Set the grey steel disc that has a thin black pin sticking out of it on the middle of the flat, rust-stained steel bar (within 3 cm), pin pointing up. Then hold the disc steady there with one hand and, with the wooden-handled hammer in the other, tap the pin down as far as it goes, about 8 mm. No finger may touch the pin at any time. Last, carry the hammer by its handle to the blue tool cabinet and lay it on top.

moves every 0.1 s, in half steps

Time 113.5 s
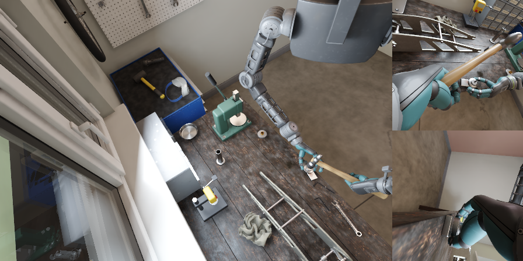C557 R586806364484548414597490477054t517524625i521580626m504606625r487607621e524742476 L615775341498560580577450539000t510438610i519460602m506456568r490466560e689724382

L445538507513520479500
L442538507514520477500
L452532506510518482500
L466522503507512487500
L484512501504506496500
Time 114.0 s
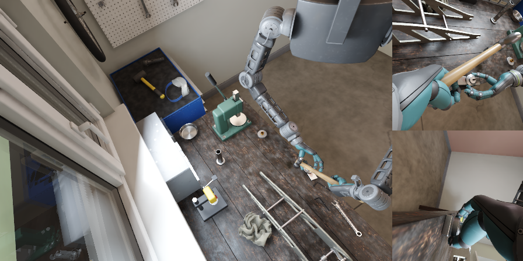C557 R586806364484548414597491477054t517524625i521580626m504606625r487607621e524742476 L603783343521550584570432523000t510438610i519460602m506456568r490466560e667722374

L494502500
hold
hold
hold
Le504494493
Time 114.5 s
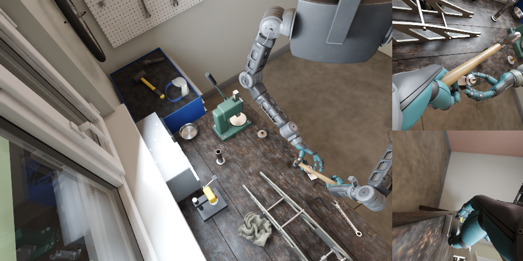C557 R586806364484548414597490477054t517524625i521580626m504606625r487607621e524742476 L603784343523549584569431522000t510438610i519460602m506456568r490466560e665721373

Le510484484
Le516478479
Le513478479
L499498499e511478480
Le508476480
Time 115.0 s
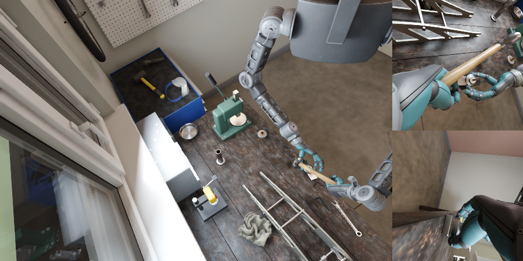C557 R586806365484548414597490477054t517524625i521580626m504606625r487607621e524742476 L603784344523549584569431521000t510438610i519460602m506456568r490466560e668717369

hold
hold
hold
hold
L507492499
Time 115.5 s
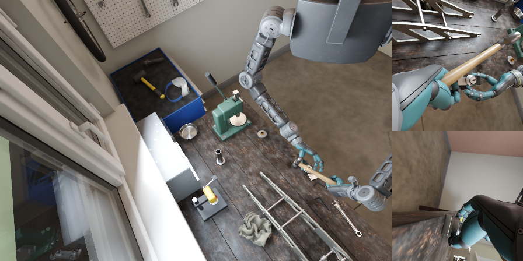C557 R586806364484548414597490477054t517524625i521580626m504606625r487607621e523742476 L603784343523549584569431522000t510438610i519460602m506456568r490466560e668714368

L547468498506504514500
L589442498511506523500
L612430498513506524500r500496500
L598436498511506523500m501501495r500495501
L557460500510504516500r500495502
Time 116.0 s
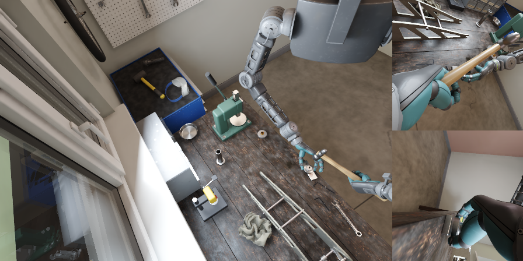C557 R586806364484548414597490477054t517524625i521580626m504606625r487607621e523742476 L624770343520546586579440514000t510438610i519460602m506456568r490464562e687712370

L520506503503500503500m501500495r500496500
L497630517486490466500r500497497e470522504
L496726530473484439500m500500494r500499494e432544511
L499586516490494479500e477518503
L494356483517510542500r499501495e542470491
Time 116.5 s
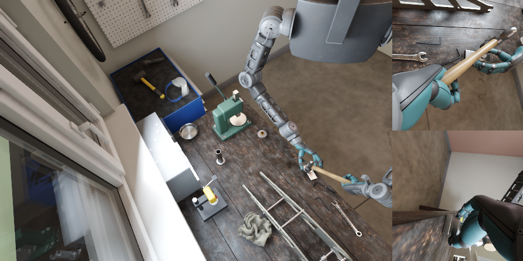C557 R585807365484548414597491477054t516525625i521580626m504606625r487607621e524742476 L624790347524547585566428521000t510437609i519460602m506454567r490463561e682717372

L476320462518512549500m500501495r499501494
L429438480506504520500i497506494r499499493
L394544507497498494500
L393564506493496484500m501501495r501499494
L428542499m501500495
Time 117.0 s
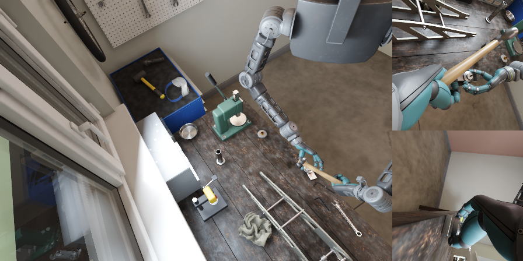C557 R586806364484548414597491477054t517524625i521580626m504606625r487607621e523742476 L605782343523547585571432518000t510437609i519461602m506453567r490464560e672714368

L467516499
L497502500499500501500
hold
hold
L552474504506502511500
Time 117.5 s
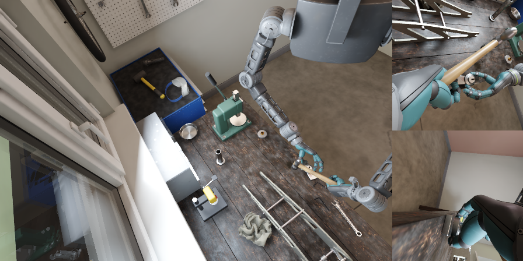C557 R586806364484548414597491477054t517524625i521580626m504606625r487607621e523742476 L604783344523547585570431519000t510436609i519461602m506452567r490464560e668715368

L602452508509504517500
L629442510510506518500r500497499
L606448510510506516500m501501495e596478514
L562468506509504511500
L524510504501500501500r499497498
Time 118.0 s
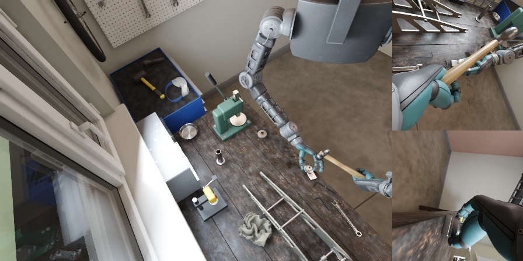C557 R586806364484548414597490477054t517524625i521580626m504606625r487607621e523742476 L628772346522544587577437512000t510436609i519461602m506451567r490463561e691711371

L494640520483490469500m500500494r499498497
L492726534469484446500r499498495
L497566517491496486500
L496340476520512542500r501500497e541460482
L472324455518512544500r502500496e518458470
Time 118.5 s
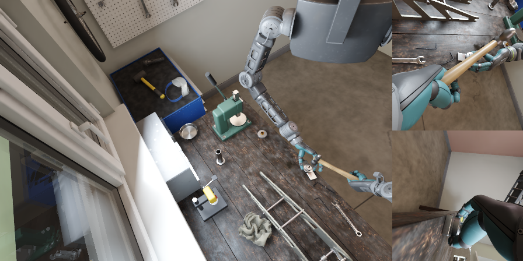C557 R586806365484548414597490477054t517524625i521580626m504606625r487607621e523742476 L627777346523546586574434515000t510435608i519461601m506451567r490463560e688714372

L421444478506504517500i497506494r502498495
L390540503499498496500r502499494
L395550500496498490500
L435528494494498494500i497505494r500499494
L473510499
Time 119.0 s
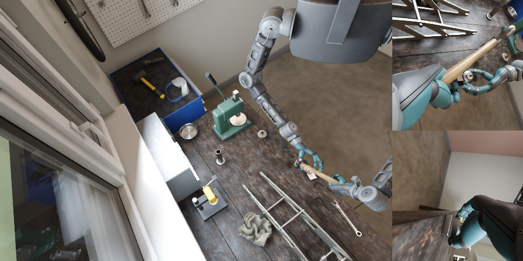C557 R586806365484548414597491476054t517524625i521580626m504606625r487607621e524742477 L605783345525547585571431517000t510435608i519461601m506451567r491464560e670715368

hold
hold
L545474500503502514500
L591450503504504521500
L615440501503504523500
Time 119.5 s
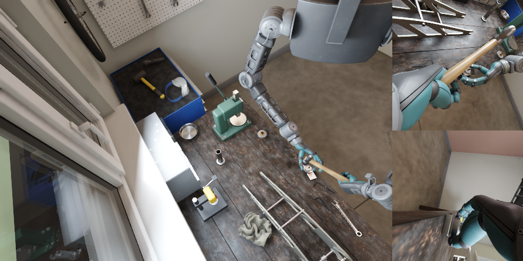C557 R586807364484548414597491477054t517524626i521580626m504606625r487607621e523742476 L617777345523548585576436515000t510435608i519461601m506451567r491464560e680714369

L596448503504504521500
L557468503504502516500
L521510504500498503500
L496638518483490469500e470526507
L493726533469484446500e438550511
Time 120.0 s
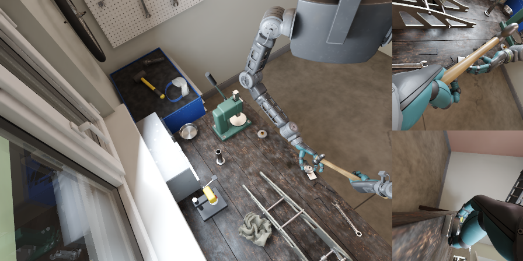C557 R586806364484548414597490477054t517524625i521580626m504606625r487607621e523742476 L627789347524551582570432522000t510435608i518461600m506450567r491464560e691713373

L499566516491496486500r499498498e487514504
L500360480518510538500r498497499e540468489
L508446477501504513500i497505494e518484493
L497634514479492470500m500500495r498497499
L493556524497498492500r499498497
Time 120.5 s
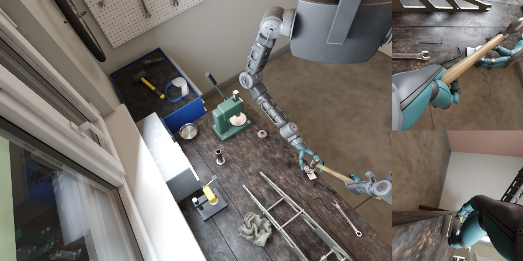C557 R586807364484548414597491477054t517524626i521580626m504606625r487607621e524742476 L626800350527553581564427527000t510435608i518462599m506450567r489462562e687716374

L501364487520510537500i497504494r501499495
L511444475503502511500
L499632513480492469500r503501496e458528506
L492558525499498490500r503501494
L500364486518510535500i497504493r503499494
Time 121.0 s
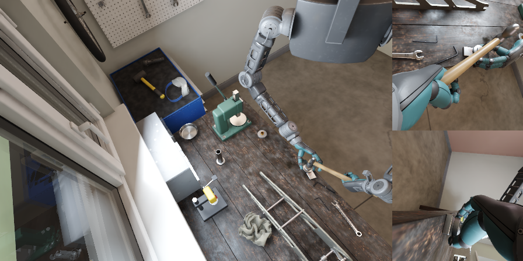C557 R585807365484549414597491476054t516524625i521580626m504606625r487607621e524742476 L626791350524551583569431522000t510434607i518462600m506450567r492464560e687717374

L511446475500502511500i496505493r501499493
L499634516480492469500r499499495
L494558525499498490500r497499495e486512503
L501364487518510535500e538464484
L511444475501502513500r498497500e520482491
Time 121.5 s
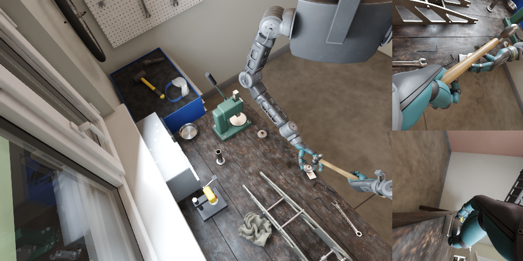C557 R587806364484548414597490477054t517524626i521580626m504606625r487607621e523742477 L627780346522551583575436519000t510434607i517462599m506450567r490465559e691714373

L499634516480492469500r498496501
L492558525499498490500r499496501
L494344483521512541500i496505493r500496499
L472326452517510542500i496505492r502498496
L424450478506504514500r503499494
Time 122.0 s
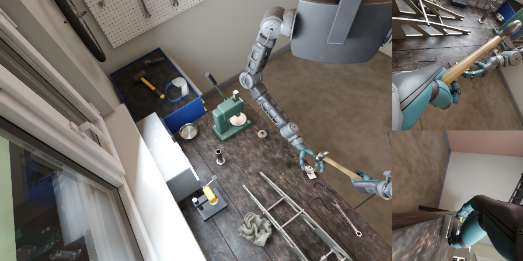C557 R587806364484548414597490477053t518525626i522580626m504606625r487607621e523742476 L623775344520550584578440517000t510434607i517463599m506450567r490460562e691712372

L390546506499498493500r501503496
L395554500494498489500r500503496e398512480
L435532494494498494500r499503495
L475512497r499500494
Lr499499493
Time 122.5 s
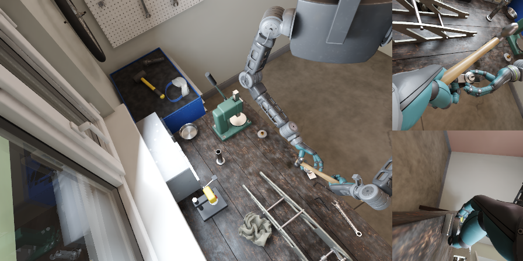C557 R586807365484548414597491477053t517525625i521580626m504606625r487607621e524742476 L606784345524551583573434519000t510434607i517463598m506450567r490464560e672715368

Lr500499494
hold
L527488499500502508500
L596462500499508518500
L617398498504516541500
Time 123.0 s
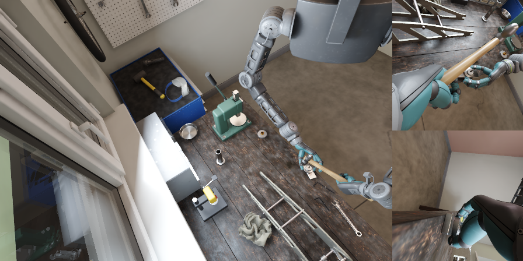C557 R586807365484548414597491477053t517525625i521580626m504606625r487607621e524742476 L617779345523553582578440517000t510434607i517463598m506450567r490464560e680714370

L537288500520524576500e585464503
L463294497521520572500
L500502497500500503500
L568736511480474429500r500497499
L579842537470458397500r501496500e469556531
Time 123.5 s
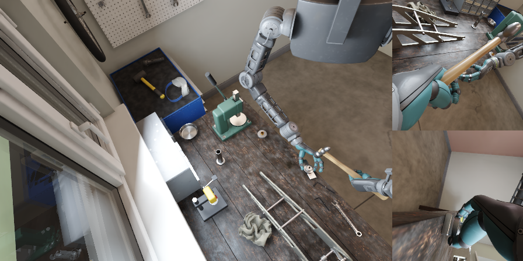C557 R586807364484548414597491477053t517524625i521580626m504606625r487607621e523742476 L625781346522554581578440519000t510434607i517463598m506450567r490464560e692712372

L543744534474468427500
L499492499497502503500
L469322466514524554500r500498496
L450352465511520542500i496505492r499499494
L426464489506504511500
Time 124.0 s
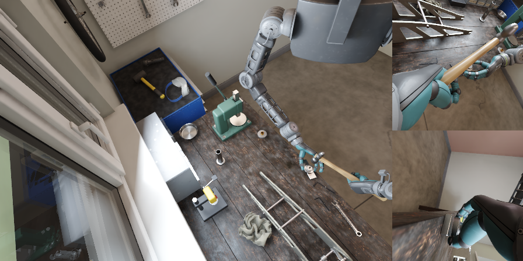C557 R586806364484548414597490477054t517524626i521580626m504606625r487607621e523742476 L621778344522555581579441518000t510434607i517463598m506450567r490461561e690713372

L401534503503494492500
L401536497499492490500r500501495
L438518494499494496500
L482506499r499501494
Lr499500493
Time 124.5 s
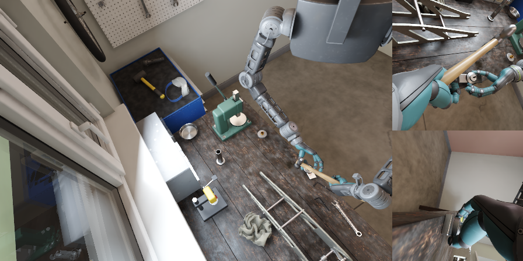C557 R586807365484548414597491477054t517524626i521580626m504606625r487607621e523742476 L606784344523554581573435522000t510434607i517463598m506450567r490463561e673716369

hold
L528490500501502507500
L600474504503508514500e592484510
L622416505509514534500
L541300501521522572500
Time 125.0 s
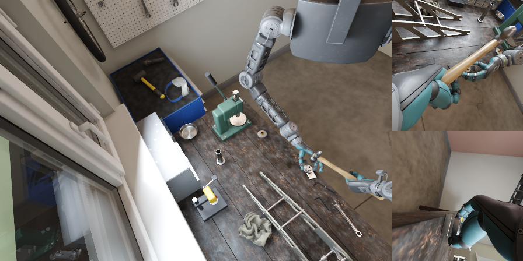C557 R586807365484548414597490477054t517524626i521580626m504606625r487607621e523742476 L623773345521554582583446515000t510434607i517463598m505450567r489464560e688713371

L469298497521520572500
L501504496500500503500
L564736513481474428500r501498498e489528514
L572840541470458397500r502497498
L540742537473468428500r502496499
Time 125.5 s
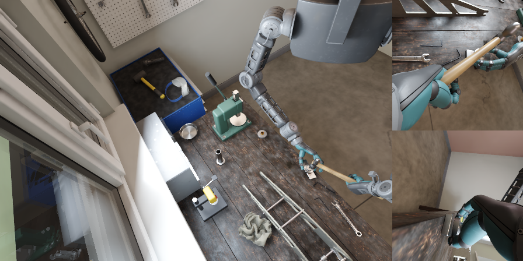C557 R586807364484548414597491477053t517524626i521580626m504606625r487607621e524742476 L628801348525554580562427530000t510434607i516463598m506450567r491463561e688716373

L499492499499502504500
L466270463520532571500r501498496
L429162461529540607500r499499494e538440467
L432244486524528586500e511462475
L503500500501502504500r497501495
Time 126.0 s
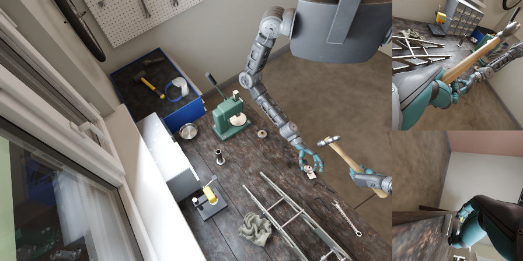C557 R586807364484548414597491477054t517524626i521580626m504606625r487607621e523742476 L617754344514553584594466506000t510434607i517463598m506450567r491462561e692709370

L562736514481476428500r497500494
L572840541470458397500r497499493
L538742538473468428500r498499493
L500492500497502503500r500499494e508492494
L465270462521530569500r503499494
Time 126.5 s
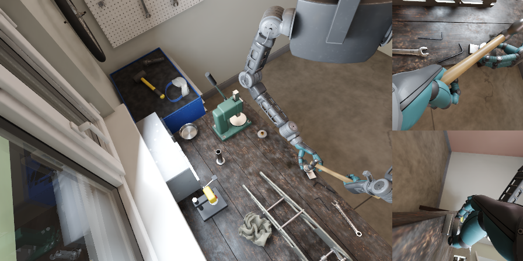C557 R586807365484549414597491477054t517524626i521580626m504606625r487607621e523742476 L627793348524554580569432525000t510434607i517463598m505450567r488465559e687717375

L429162461530540606500
L432246486524528586500r502496501
L503502503501502504500r502495502e500498497
L565734514481476428500r502495502e487528516
L575838538470458397500r501496500e462558530
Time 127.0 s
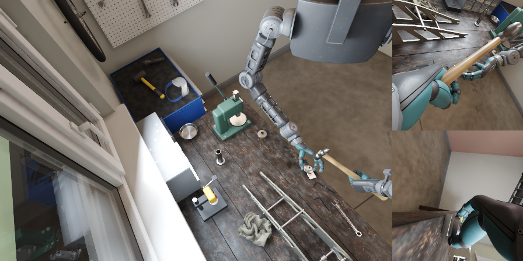C557 R586807364484548414597491477054t517524626i521580626m504606625r487607621e523742476 L626784346523554581576438520000t510434607i516464598m506450567r492461563e691712372

L538744538473466428500i496505492r499498496
L497494500497502503500r497500494
L463270463520532571500r498502495
L429162461530540606500r497502495e538442467
L435246486524528586500r498501494
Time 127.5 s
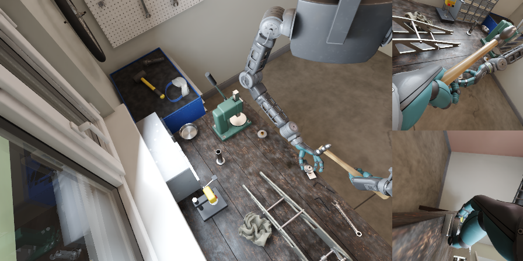C557 R586807364484548414597490477054t517524626i521580626m504606625r487607621e524742477 L618759344515553583591460509000t510434607i517463598m506450567r489463561e692711371

L503500500503502503500r498500494
L564734515481476428500r501499493
L571840539470458397500r503499493e458558531
L540744540473468428500
L499492499497502503500
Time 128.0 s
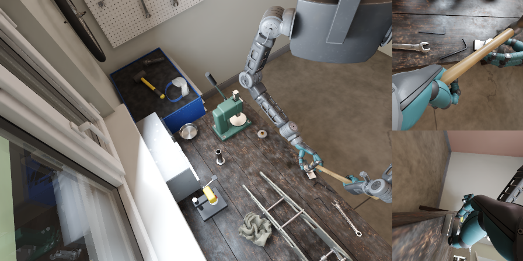C557 R586807365484548414597491477053t517524626i521580626m504606625r487607621e523742476 L628805350526555580559426532000t510434607i516464597m506449567r490464560e686718375

L473322465516526552500r500497499
L453346462513522544500r499496500
L424454486507506516500r498495502
L397518502501494496500
L398520497500492494500r499497498
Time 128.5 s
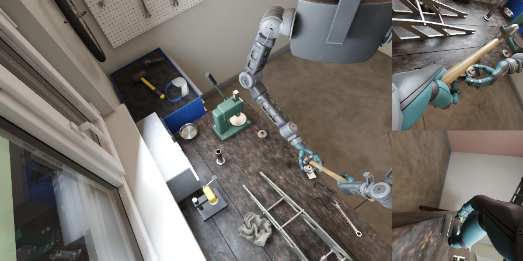C557 R586807365484548414597491477054t517524626i521580626m504606625r487607621e523742476 L611783344522554581575437521000t510434607i516464598m506450567r489461562e681715370

L438510494500496497500r500499495
L482502499
hold
Lr502502495
Lr502501495
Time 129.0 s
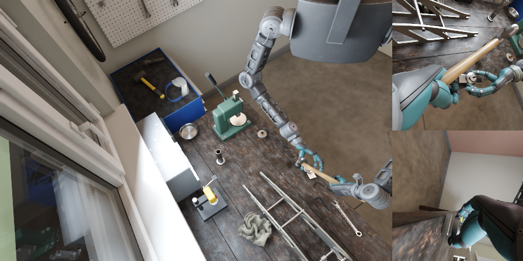C557 R586807365484548414597491477054t517524626i521580626m504606625r487607621e523742476 L606784344523553582573436522000t510434607i516464598m506450567r490463561e673716369

Rt502509498i500491499 Lr503500494
Lr502499493
Lr501499493
R500502500 Lr499499494
hold
hold
R500502500
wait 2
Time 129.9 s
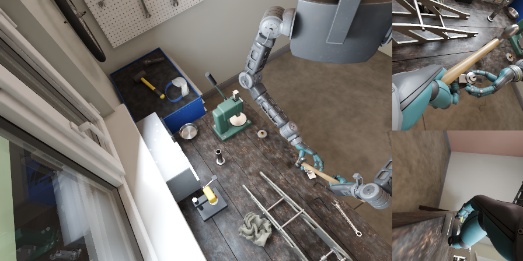C557 R586807364484548414597490477054t517524625i521580626m504606625r487607621e523742476 L606784344523553582573436522000t510434607i516464598m506450567r491464560e673716369

L575476501501506510500e574486505
L630434505506512523500e630472514
L579326503517520559500e613462508
L475262500526522582500
L479426496509508528500r499497499
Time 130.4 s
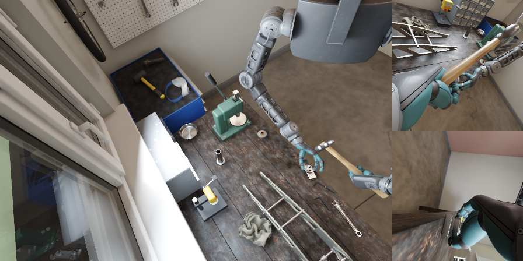C557 R586807365484548414597490477054t517524625i521580626m504606625r487607621e523742476 L617755345515553584592462507000t510434607i516464598m506450567r491464560e692709370

L552676504486482446500
L581826532474460401500r498497499e475550528
L555800544469460410500r499498497
L511572511489492480500r499498496
L474326472516526555500i496504492r501499494
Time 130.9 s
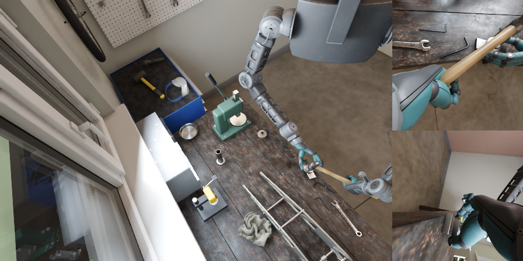C557 R586807365484548414597491477054t517524625i521580626m504606625r487607621e523742476 L628802350525553581560426530000t510434607i516464597m506449567r489462561e687718375

L436178456528538599500e541440467
L418188478530534603500r502499496e513456470
L479420499509510531500r502498495
L552676507486484446500
L579826531473460400500r501499494
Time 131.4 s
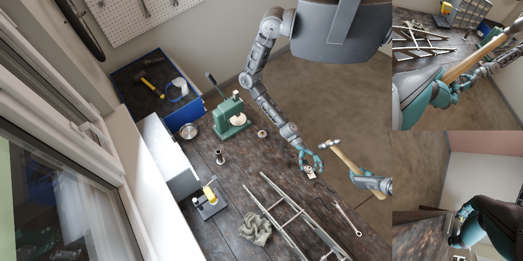C557 R586807364484548414597491477054t517524625i522580626m504606625r487607621e523742476 L622769344519553582585449513000t510434607i516464597m506450567r491463560e692711371

L555800544469460410500r500499494e453558530
L513572513489490480500r498499494e496510504
L479348470513522547500r498498498
L457324458514526551500r497497498
L432426480507510524500r498496500
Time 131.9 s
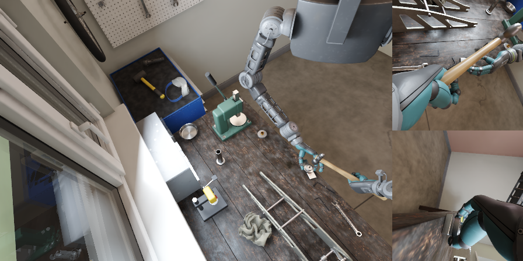C557 R587807364484548414597490477054t517524625i522580626m504606625r487607621e523742476 L624780344523554581576438520000t510434607i516464597m506450567r490464561e690712371

L405516502503496497500r499497498
L394528499500492492500r501497497
L424518495499494496500r502498495
hold
hold
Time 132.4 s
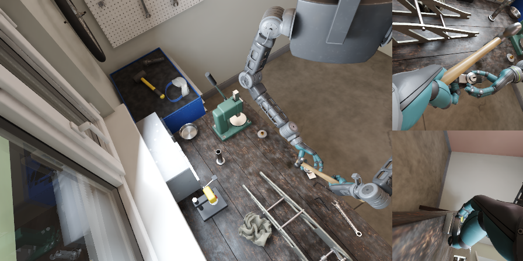C557 R586807365484548414597491477054t517524625i522580626m504606625r487607621e523742476 L605784344523553582572434522000t510434607i516464597m506450567r490463561e673715369

L503498497500500503500r500499497
L499498499r500499496
Rt500497500i500502500 Lr500498495
Ri500503500 Lr500499494
hold
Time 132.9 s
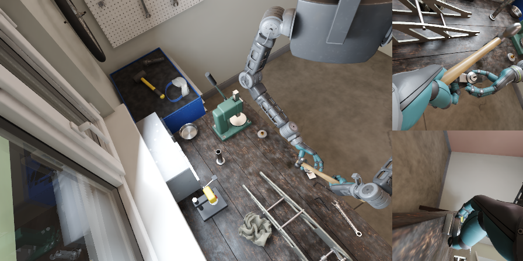C557 R586807365484549414597491477057t517522625i522582626m504606625r487607621e523742476 L606784344523553582572434523000t510434607i516464597m506450567r490463560e673715369

Lr501499494
hold
hold
Ri500501500
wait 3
Ri499501500 L576474503503506511500
L633432505509514525500e627472517
L582326503519522561500r499498498e612460507
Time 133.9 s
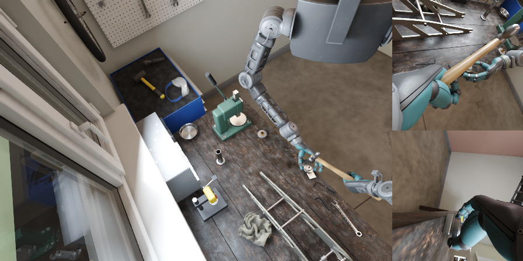C557 R587807365484549414597490477060t517521625i521585626m504606625r487607621e523742476 L623776345523552582579441516000t510434607i516464597m505450567r490464560e686713370

Ri500501500 L476262499524524583500r499497499
L476426496509508528500
L552676504486482446500
L581826532473460400500r501498496e475550528
L555802544469460410500r501499494
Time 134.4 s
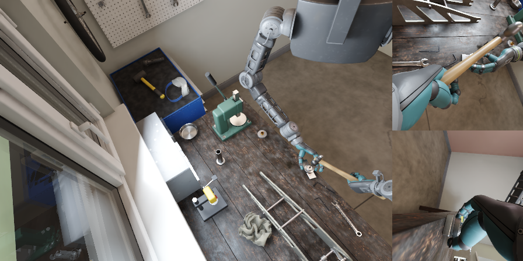C557 R587807365484549414597490477060t517521625i521586626m504606625r487607621e523742476 L628795348525553581564428526000t509434607i516464597m505450567r490462561e690714373

L510572510489492480500
L479348470513522547500
L459322456514524551500r499499496
L433426479507510524500
Rt500499500 L407516503503496497500
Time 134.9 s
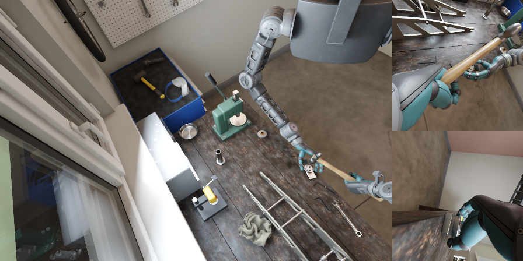C557 R586807364484548414597491477060t517521625i521586626m504606625r487607621e523742476 L618780345524553582575437519000t510434607i516464597m506450567r490464560e687713371

L395530500500492492500r499498496e407510480
L425518493500494494500
L469506494
L500500500500498503500
hold
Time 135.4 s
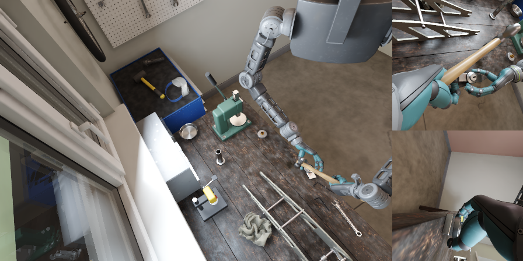C557 R586807365484548414597491477061t517520625i521586626m504606625r487607621e523742476 L606784344523552582571433522000t510434607i516464597m506450567r490464560e673715368

hold
hold
hold
L576476503501506513500
L634434504504514527500
L585326503516522561500r501498498e616462511
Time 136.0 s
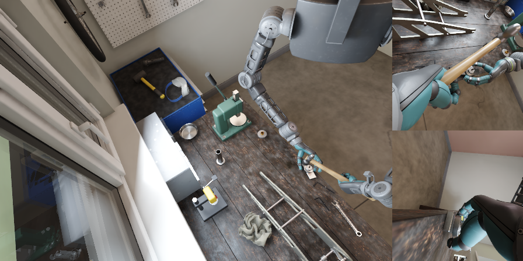C557 R586807365484549414597491477061t517520625i521586626m504606625r487607621e523742476 L619779345524553582576438519000t510434607i516464597m505450567r490464560e687713371

L477262500523524582500r501497497e545464491
L476426496509508528500r502497497
L554676503486482446500
L584826532474460401500r500499495
L555800544469460410500r499499494e452560528
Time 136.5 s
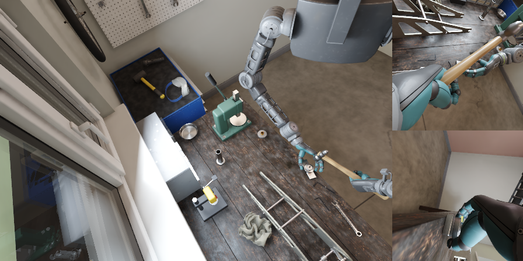C557 R587807365484549414597490477062t517519625i521586626m504606625r487607621e523742476 L627786347524553582571433523000t509434607i516464597m505450567r491463561e690714373

L509572511489492480500
L474324469516526555500
L439178456528538599500r499498497
L419190479530534603500e515456473
L477420500509510531500r499497498
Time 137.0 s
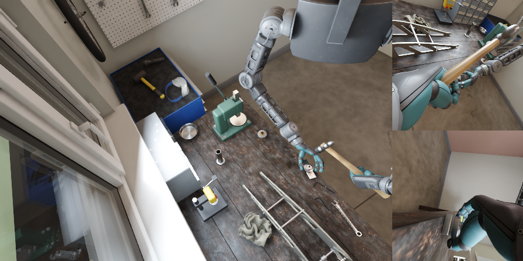C557 R586807364484548414597490477062t517519625i521586626m504606625r487607621e523742476 L618755345516552584591459507000t510434607i516464597m506450567r490464560e693709370

Rt500499500 L552676507486482446500
L581824530474460401500i496504492
L555800544469460410500r500498495e451560527
L511572511489492480500r501499497
L476346470513524547500r501499495
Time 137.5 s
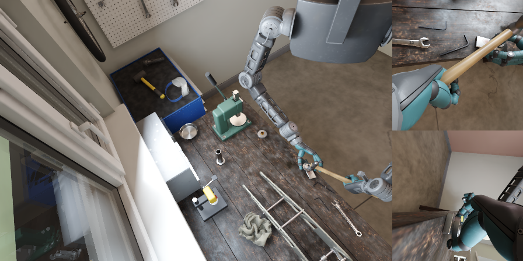C557 R586807365484549414597491477063t517518625i521586626m504606625r487607621e523742476 L628802351527553581558424530000t509434607i515465597m506449567r490463561e687717374

L457322455514524551500r501498494
L433426479507510524500r501499494
Rt499500500 L408516502504496499500
L395530500500492492500r500499494
L425518493
